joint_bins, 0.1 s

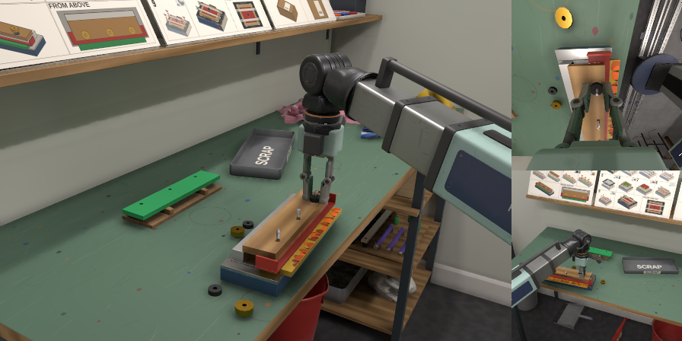R joints 26 102 73 73 0 -102 -121, 582 -264 83, 0 0 -100, -100 -8 0, 21. Torso joints 495. Base. Camera 235 565 469, 47 -81 -36, -86 -51 3

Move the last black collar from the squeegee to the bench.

128 129 128 128 128 127 128 40 128 128 128 128
